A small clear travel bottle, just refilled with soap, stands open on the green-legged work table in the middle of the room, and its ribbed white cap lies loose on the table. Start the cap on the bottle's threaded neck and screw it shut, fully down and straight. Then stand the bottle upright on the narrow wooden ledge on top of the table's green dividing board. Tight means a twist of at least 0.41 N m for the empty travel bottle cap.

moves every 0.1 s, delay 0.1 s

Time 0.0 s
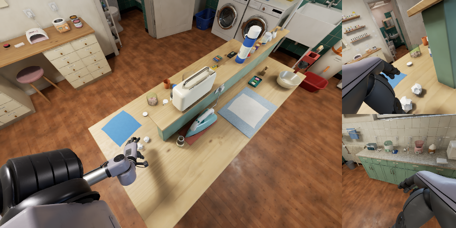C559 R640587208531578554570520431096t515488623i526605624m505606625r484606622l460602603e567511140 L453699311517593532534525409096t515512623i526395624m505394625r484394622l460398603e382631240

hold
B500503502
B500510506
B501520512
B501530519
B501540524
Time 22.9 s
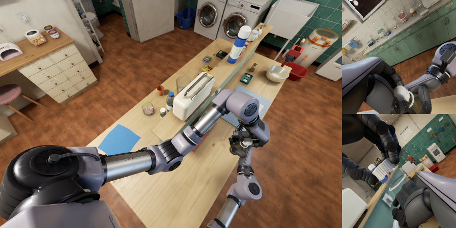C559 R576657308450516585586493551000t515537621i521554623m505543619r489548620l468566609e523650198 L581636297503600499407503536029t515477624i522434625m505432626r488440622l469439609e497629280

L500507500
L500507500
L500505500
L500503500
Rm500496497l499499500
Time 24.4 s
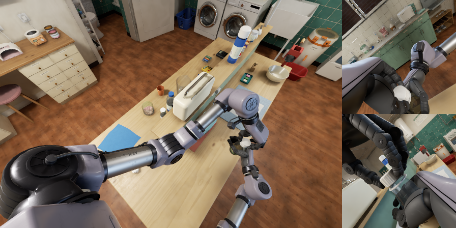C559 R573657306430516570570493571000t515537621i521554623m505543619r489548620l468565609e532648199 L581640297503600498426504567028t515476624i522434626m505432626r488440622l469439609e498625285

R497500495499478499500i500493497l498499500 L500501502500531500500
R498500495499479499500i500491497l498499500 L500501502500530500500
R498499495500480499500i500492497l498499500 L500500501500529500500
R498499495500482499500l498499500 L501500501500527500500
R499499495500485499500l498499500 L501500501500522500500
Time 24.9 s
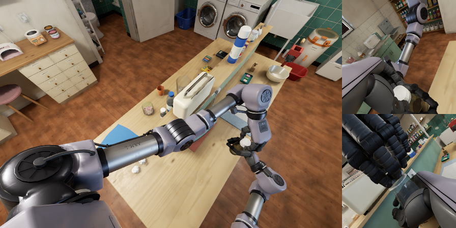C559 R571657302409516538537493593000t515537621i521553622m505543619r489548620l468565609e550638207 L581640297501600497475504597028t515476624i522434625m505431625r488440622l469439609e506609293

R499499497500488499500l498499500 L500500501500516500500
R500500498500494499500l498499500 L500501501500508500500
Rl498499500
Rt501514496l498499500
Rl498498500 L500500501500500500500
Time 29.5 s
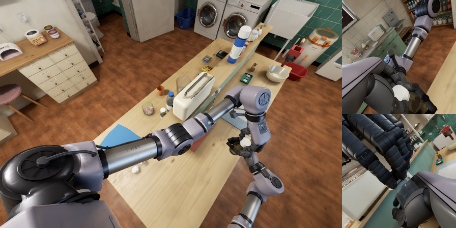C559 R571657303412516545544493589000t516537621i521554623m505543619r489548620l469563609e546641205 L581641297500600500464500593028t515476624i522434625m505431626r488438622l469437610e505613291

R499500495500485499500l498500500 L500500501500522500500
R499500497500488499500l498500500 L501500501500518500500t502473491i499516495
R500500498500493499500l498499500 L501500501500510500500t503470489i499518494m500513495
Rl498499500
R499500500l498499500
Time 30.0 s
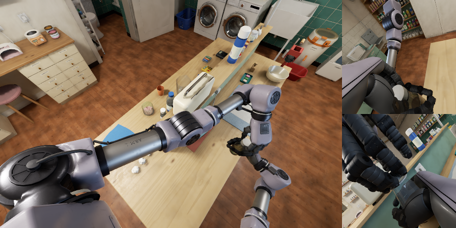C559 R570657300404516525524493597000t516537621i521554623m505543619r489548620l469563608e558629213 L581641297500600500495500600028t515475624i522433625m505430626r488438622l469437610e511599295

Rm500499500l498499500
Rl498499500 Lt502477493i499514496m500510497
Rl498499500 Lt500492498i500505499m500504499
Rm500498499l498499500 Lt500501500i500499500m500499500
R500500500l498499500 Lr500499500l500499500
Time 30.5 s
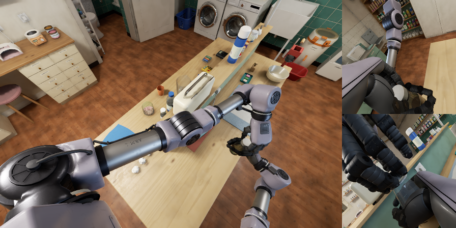C559 R570657301404516525524493597000t516537621i521554623m505544619r489548620l469563608e558629213 L581641297500600500494500600030t515476624i522433626m505430626r488438622l469437610e511599295

R500500500500501499500l498499500 L500500500500499500500m500499500r500498500l500498500
R501500502500506499500l498499500 L500500500500491500500t499500500i500500499m500499500
R501501504500513500500l498499500 L500501500500482500500t500502500i500498500m500497500r500496500l499496500
R500501504500518500500l498499500 L499501499500474500500t500506500i501493500m500494500r499492500l498492500
R501500505500522500500l498499500 L500500498500468500500t501508500i501490500m500493499r499487500l497488500
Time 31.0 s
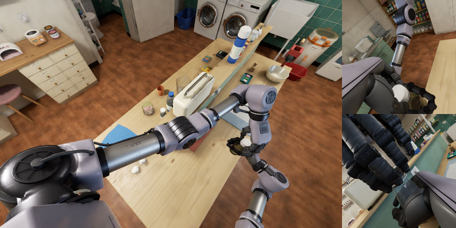C559 R571657302409516537536493593000t516537621i521554623m505544619r489548620l469563608e553634210 L581641297500600500475500597035t515479624i523430625m505426626r488435622l468434610e508605293

R503499506500525500500l498499500 L500500498500465500500t500505500i501493500m500496499l498490500
R504500506500526500500l498499500 L500501498500464500500i500497500m500500499r499493500
R504500506500525501500l498499500 L501501499500465500500i500501500m500501500
R504500505501524501500l498499500 L501500499500467500500t500499500i500501500
R504499504501522500500l498499500 L501499499500470500500
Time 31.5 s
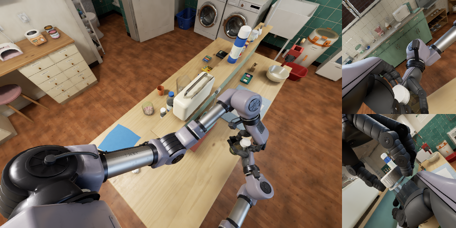C559 R574657307433516573573493568000t516537621i521554623m505544619r489549620l469563608e534647200 L581641297500600500421500562047t515485624i523422625m505422625r486422622l466422610e499623285

R504500503500518500500l498499500 L501500499500475500500
R503499502500510500500l498499500 L501500500500486500500
Rl498499500
R501500500500501500500l498499500
Rl498499500
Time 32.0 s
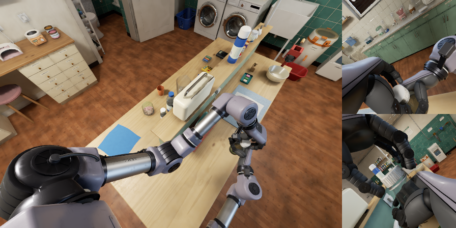C559 R576657308450516585585493552000t516537621i521554623m505544619r489549620l469563608e523650198 L581641296500600500407500536046t515484624i523423625m505422625r486422622l466422610e496630279

R500500500l498499500 Lt500499500i500502500m500501500r500502500
Rl498499500 Lt500495500i500505500m500505500r500505500l501503500
Rl498499500
Rl498499500 Lt500496500i500505500m500505500r500505500l501503500
Rl498499500 Lt500496500i500505500m500505500r500505500l501503500
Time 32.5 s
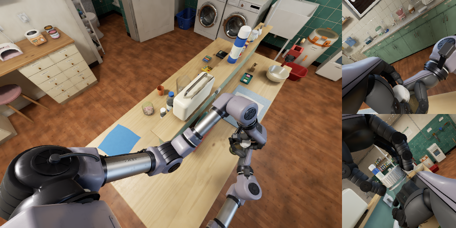C559 R576657308450515585586493551000t516537621i521554623m505544619r489549620l469563608e523650198 L581641296500600500407500536038t515480624i523427625m505427625r487427622l466425610e496630279

Rl498499500 Li500505500r500505500l501503500
Rl498499500 Lt500501500i500505500m500504500r500505500l501503500
Rl498499500 Li500505500m500499500r500505500l501504500
Rl498499500 Lt500499500i500501500m500501500r500504500l501505500
R500500500l498499500 Lt501486497i500506498m500503499l501506500
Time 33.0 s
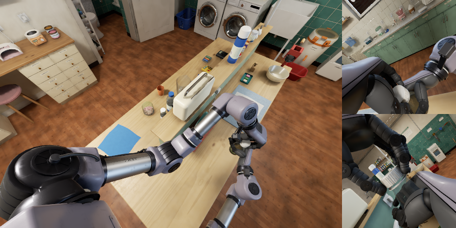C559 R576657308450516585586493551000t515537621i521554623m505544619r489549620l469563608e523650198 L581641296500600500407500536034t515480624i522433626m505429625r488434622l467430610e496629279

Rr500499500l498499500 Lt502475494i499511497m500507498
Rl498499500 Lt501484497i499507498m500504499
R500500500500499500500l498499500 L500500500500501500500t501483496i499509497m500506498
R498500499500494500500r500498499l498499500 L500500500500509500500t502480495i499512497m500507498
R497500498500488500500l498499500 L500500500500518500500t502478494
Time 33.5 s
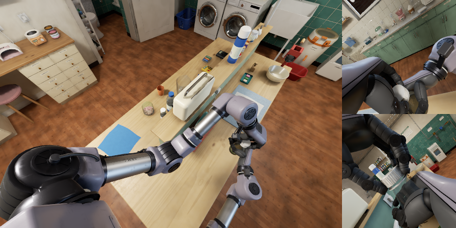C559 R575657308449515584585493553000t516537621i521554623m505544619r489549620l469563608e523649198 L581641296500600500408500538030t515477624i522433625m505430625r488436622l468435610e496630279

R497499497500483500500l498499500 L500499501500525500500t502477493i499513496m500509497r500501500l500502500
R496499496499480499500l498499500 L500499501500528500500t502473492i499515495r500502500
R496500496499479499500l498499500 L500499502500530500500t502475493i499514496
R497500496500480500500l498499500 L499500501500529500500t500472491i499516495m500509497
R497500496500481500500l498499500 L499500501500527500500t498470489i498519494m500509497
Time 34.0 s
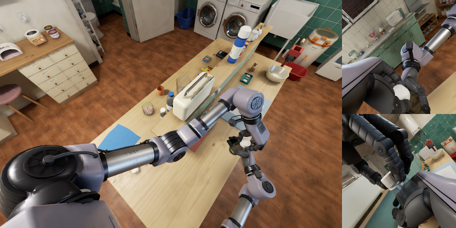C559 R572657305424516563562493578000t516537621i521554623m505544619r489549620l469563608e536646200 L581641297500600500437499578027t520475624i522433625m505431625r488438622l469437610e501621287

R498500495500485499500l498499500 L500499501500522500500t496470489m500510497
R499499497500490499500l498499500 L500499501500514500500t494471489i498519493
Ri500493498l498499500 Lt491472490i498520493
Rl498499500
Rt499514496i500494498r500499500l498499500
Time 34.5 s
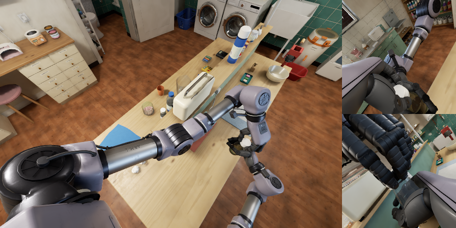C559 R571657303414516548548493587000t516537621i521554623m505543619r489549620l469563608e546641205 L581641297500600500459500591025t522472624i522434625m505431625r488438622l469437610e505613291

R499500499500498500500i500493498l498499500 L501500501500502500500t492473490m500513496
R498500498500495500500i500493498l498499500 L501500501500507500500
R498500498500492499500i500493498r500498499l498499500 L501500502500512500500t491473489m500513495r500504499
R499499497501490499500l498499500 L501499502500515500500
R498500497501490499500l498499500 L500499502501515500500t489475490i499517494m500514495r500502499
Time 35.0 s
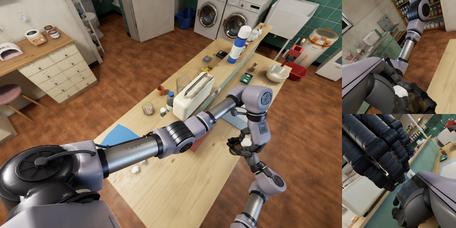C559 R571657302410515541541494591000t516537621i521555623m505544619r489549620l469562608e549639206 L581641297500600500470500595022t521470623i522435625m505430626r488439622l469437610e506610292

R498500498500493498500r500499500l498499500 L500500501501510500500
Ri500492497l498499500
Ri500492497l498499500 Lt486477491i499515495m500514495r500503499
R498500499501499499500r500498499l498499500
Ri500493498l498499500 Lt485477490r501504499
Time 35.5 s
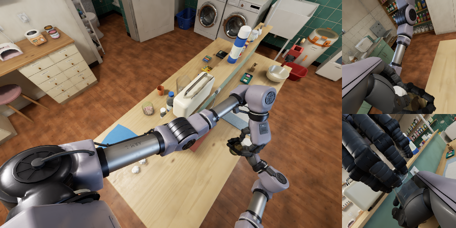C559 R571657302407515535534494594000t516537621i521554623m505544619r489549620l469562608e553635209 L581641297500600500480500598020t522468623i522437625m505430626r488439621l469437610e508606293

Ri500493498l498499500
Ri500493498l498499500 L501500501500502500500
R498500499501497499500i500493498r500499500l498499500 L501500501500504500500
R497500499501495499500l498499500 L501500502501506500500
R498500499500495498500l498499500 L501499502501507500500
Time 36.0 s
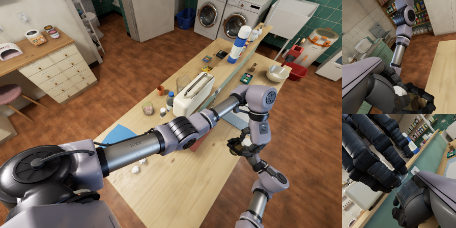C559 R571657301407514533532494594000t516538621i521555623m505544619r489549620l469562608e553634209 L581641297499600499482500598019t522468623i522437625m505430626r488439622l469437610e508605293

R498500499500496498500i500492498r500498499l498499500 L501500501501507499500
R497500499501497499500i500492498l498499500 Lt484478490m501515494r501503499
R497500499l498499500 L501500501500503500500
Ri500491497r500499500l498499500 L501499501
Ri500491497l498499500
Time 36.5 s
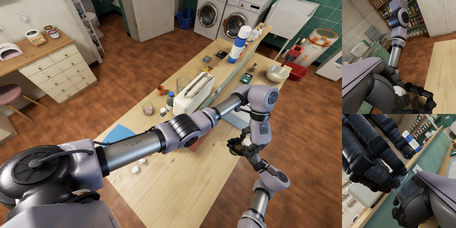C559 R571657301406514530529494595000t516538621i521556624m505544619r489549620l469562608e555632211 L581641297499600499488501599019t522468623i522437625m505430625r488439622l469437610e509602294

Rt498513496i500491497l497499500 Lt492483494i500511497m501511496r501502499
Ri500492497r500498500l497499500 Lt495494498i500504499m500504499r500501500
Ri500492497l497499500 Lt499500500i500500499m500499500r500499500
Rl497499500 Lt498501500i500500499l500499500
Ri500492497r500499499l497499500 L501500501501502500500t497502500i500501500r500498500l500498500
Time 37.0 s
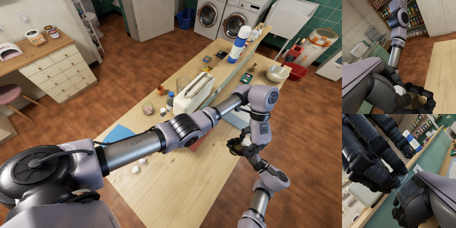C559 R570657301405515529529494596000t516537621i521554623m505544619r489550621l469562608e555632211 L581641297500600499489501599021t525468623i522434625m505428626r488439621l469437610e510602294

R499501500500499499500i500491497l497499500 L501499501i500501500m500499500r500497500
Ri500492498r500498499l497499500 L501497501t496505501i500499500m500497500r500495500l499496500
Ri500493498r500497499l497499500 L501493501t493512501i501494500m500494500r499490500l498492500
Rl497499500 L501487501501499499500t491518501i501489500m500491499r499484500l497487500
R499500501i500491497r500497499l497499500 L502480503501496498500t491518500i501485499m500490499r499485500l497488500
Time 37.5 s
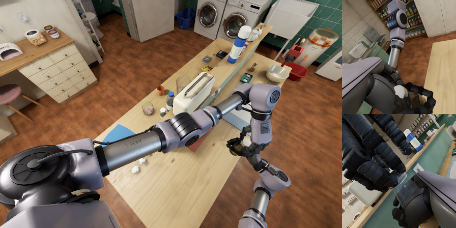C559 R570657300405515528527494596000t515537621i521554623m505544619r489549620l469562608e556632211 L581639298500600500490500600034t521476623i523429625m505423626r487431621l467430610e510600294

R500499501t500514496l497499500 L503475506500494497500t496513501i501486500m500490500r499487500l498490500
R501499501i500492497l497499500 L505469512500488494500i501492500r499492500l498492500
R503498501500501499500l497499500 L505464518501481491500m500497500
R510493501500504499500l497499500 L499460522500476490500m500501500
R518488502500507500500i500493498l497499500 L493456523498473489500m500502500
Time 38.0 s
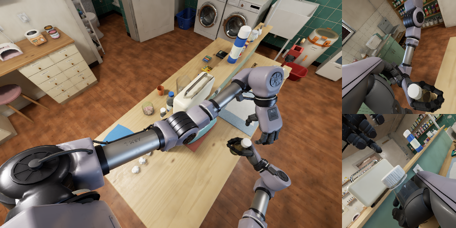C559 R571656301406516529529493596000t515537621i521553622m505544619r489549620l469563608e556632211 L583622304511599503467501594063t515492625i524414625m505412625r486414622l464415610e508602296

R528482503500511500500l497499500 L485456522497472490500
R536476504500514500500l497499500 L476457520496472490500
R541472505500516500500l497499500 L467459516495472491500
R543470506500517500500l497499500 L461460515494471491500
R543470505500517500500l497499500 L457463513495471490500
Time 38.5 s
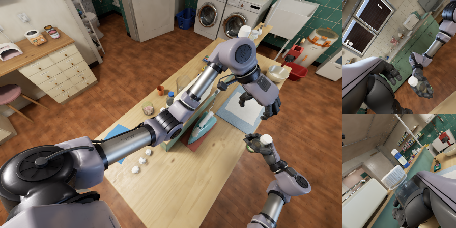C559 R590644304416516551551493586000t515537621i521554623m505544619r489549620l469563608e559632208 L571598315528596507425517563062t515492625i524414625m505414625r486414622l464415610e496612304

R541471505500516500500l497499500 L457467511496473489500
R540472505500516500500l497499500 L459469509498476488500
R535476505500514500500l497499500 L466473507500481489500
R525482503500510500500l497499500 L475480504501486491500
R516488502501507500500l497499500 L485488502501492494500
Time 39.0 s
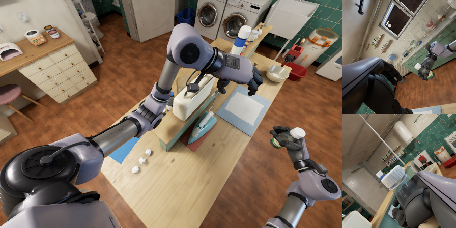C559 R612630307433516572572494569000t515537621i521554623m505544619r489549620l469563608e564629206 L550580320543588519411538525062t515492625i524414625m505414625r486414622l464415610e477617316

R508495501l497499500 L494495501501497498500
Rl497499500
Rt501514496l497499500 L500500500500500500500
Rl497499500 L500500500
Rl497499500
Rl497499500
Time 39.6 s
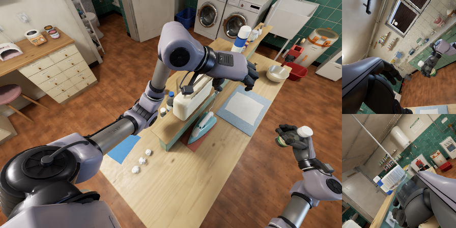C559 R615627308436515575575493566000t515537621i521554623m505544619r489549620l469563608e565628206 L548578321545587522411541521062t515492625i524414625m505414625r486414622l464415610e472617319

Rl497499500 B503500504
Rl497499500 B510501514
Rl497499500 B521502528
Rl497499500 B533502543
Rl497499500 B542503554
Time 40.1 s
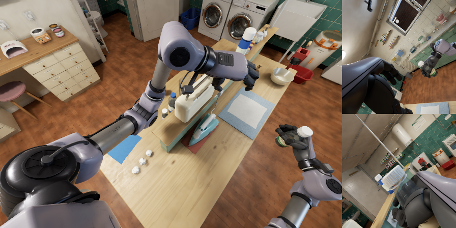C559 R616623309435515575575493566000t515537621i521554623m505544619r489549620l469563608e568623207 L550574321544587522411541520062t515492625i524414625m505414625r486414622l464415610e474612319

Rl497499500 B547504562
R500500500499500500500l497499500 B552505569
Rl497499500 B553506572
Rl497499500 B552506569
Rl497499500 B549505566
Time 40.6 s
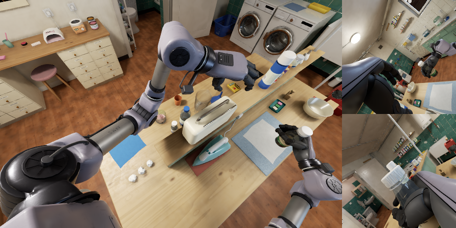C559 R617629316434515574574493567000t515537621i521554623m505544619r489549620l469563608e570629214 L550580328544587523411541519062t515492625i524414625m505414625r486414621l464415610e474619324

Rl497499500 B543504558
Rl497499500 B533503545
Rl497499500 B524502533
Rl497499500 B513501518
Rl497499500
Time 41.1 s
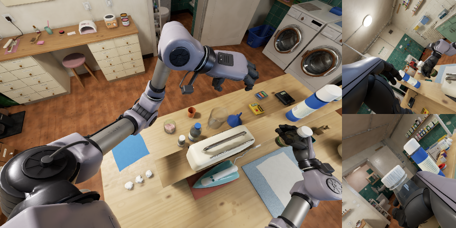C559 R615629313435515575575493566000t515537621i521554623m505544619r489549620l469563608e567629211 L548579325545587522411541520062t515492625i524414625m505414625r486414622l464415610e473618322

Rl497499500
Rl497499500
Rl497499500
Rl497499500
Rl497499500
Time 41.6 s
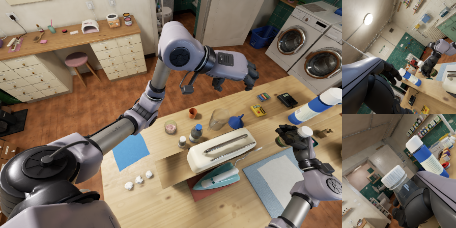C559 R615629309436515575575494565000t515537621i521554623m505544619r489549620l469563608e565629208 L548579322545587522411541521062t515492625i524414625m505414625r486414621l464415610e472618320

Rl497499500
Rl497499500
Rl497499500
Rl497499500
R499501503l497499500
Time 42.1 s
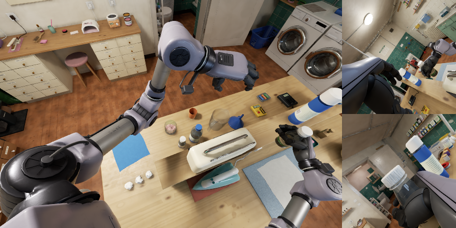C559 R615629309436515575575494565000t515537621i521554623m505544619r489549620l469563608e565629208 L548579322545587522411541521062t515492625i524414625m505414625r486414622l464415610e472618320

R497503508500501500500l497499500
R494507515500503499500l497499500
R491513525500505498500l497499500
R488519530500505498500l497499500
R487523529499504499500l497499500
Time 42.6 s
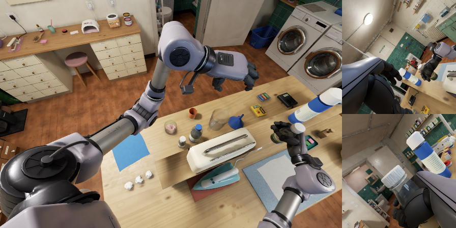C559 R612632316439516578578492562000t515537621i521554623m505544619r489549620l469563608e562628212 L548579322545587522411541521062t515492625i524414625m505414625r486414621l464415610e472618320

R490524522499503499500l497499500
R494521514499502499500l497499500
R497517506l497499500
R499511502l497499500
R500508501l497499500
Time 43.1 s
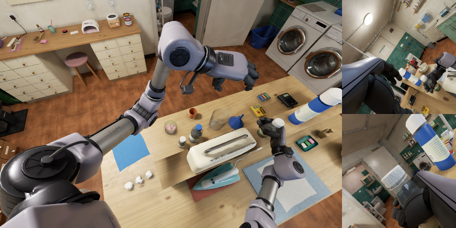C559 R608644326443517580580492559000t515537621i521554623m505544619r489549620l469563608e559625220 L548579322545587522411541521062t515492625i524414625m505414625r486414622l464415610e472618320

R500504501l497499500
R500502500l497499500
Rl497499500
Rl497499500
Rl497499500
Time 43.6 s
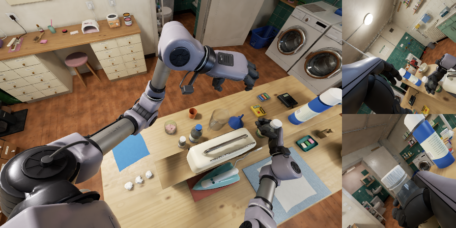C559 R608646326443518580580492559000t516537621i521554623m505544619r489549620l469563608e559624221 L548579322545587522411541521062t515492625i524414625m505414625r486414621l464415610e472618320

Rl497499500
Rt500508498i500496499m500499500r500499500l498499500
R500500500t500501500i500499500m500499500r500499500
Rt500499500i500501500m500501500r500501500l500501500
hold
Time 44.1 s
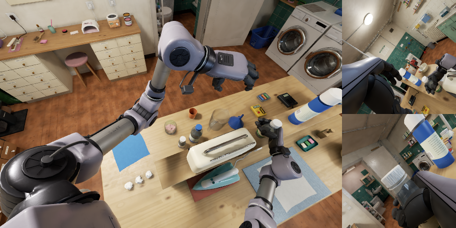C559 R608646326443518580580492559000t516536622i521555623m505544620r489549621l469563608e559624221 L548579322545587522411541521062t515492625i524414625m505414625r486414621l464415610e472618320

Rt500501500m500502500r500501500l500502500
Rt500501500i500500499m500502500r500501500l500502500
Rt500498500i500503500m500505501r500505500l499505500
Rt499490501i501511501m500516503r499514500l498509501
Rt499483502i502518502m500522505r498517500l498511501
Rt499478501i502522501m500524504r498517501l498511501
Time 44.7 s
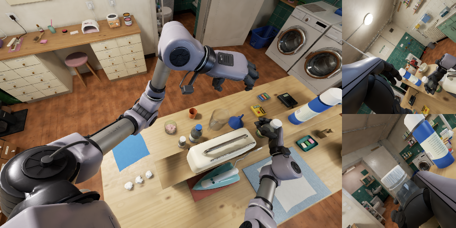C559 R608646326443518580581492559010t516531622i522561623m505551621r488556621l467569609e559624221 L548579322545587522411541521062t515492625i524414625m505414625r486414621l464415610e472618320

Rt500484501i501515501r498517501l498509500
Rt500489500i501510500m500516501r499516501l498512500
Rt500492501i501508501m500514501r499513500l498512499
Rt500491500i501509500m500514500r499512500l498511498
R501500499t500493500i501507500m500510500r499509500
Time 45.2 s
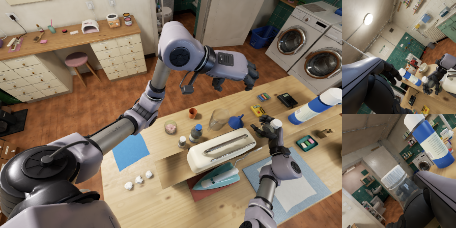C559 R608646326443518580580492559061t515507624i524585625m505582625r486583622l463588609e559624221 L548579322545587522411541521062t515492625i524414625m505414625r486414622l464415610e472618320

R502500497t500497500
R504500494l500500501
R507500490t500501500
R510499487l501498501
R512498484
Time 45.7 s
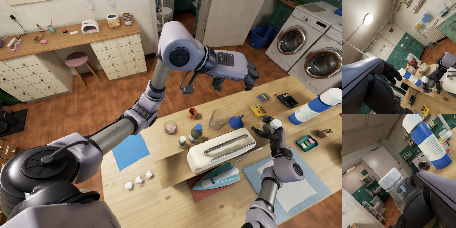C559 R609646324443518580580492559075t515501624i525591625m505591625r485591622l462593608e560625219 L548579322545587522411541521062t515492625i524414625m505414625r486414621l464415610e472618320

R512498483
R513497482
R516496479
R518493476
R519492474
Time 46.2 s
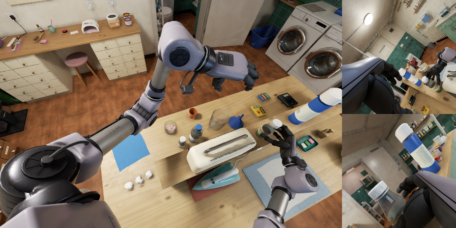C559 R617644314443518580580492559074t515502624i525591625m505591625r485591622l463591608e564627212 L548579322545587522411541521062t515492625i524414625m505414625r486414621l464415610e472618320

R518490474
R516491478
R510494486
R506497492
hold
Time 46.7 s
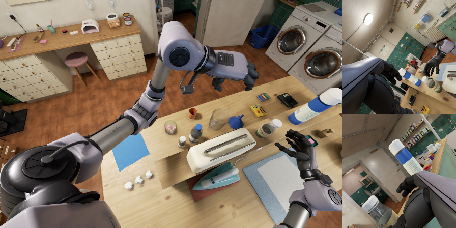C559 R625640302443518580581492559074t515502624i525591625m505591625r485591622l463591608e568628205 L548579322545587522411541521062t515492625i524414625m505414625r486414621l464415610e472618320

hold
hold
hold
hold
hold
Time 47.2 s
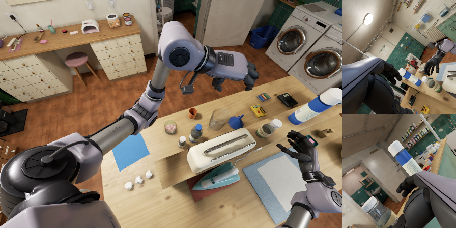C559 R626640301443518580580492559074t515502624i525591625m505591625r485591622l463591608e569627204 L548579322545587522411541521062t515492625i524414625m505414625r486414622l464415610e472618320

hold
hold
hold
hold
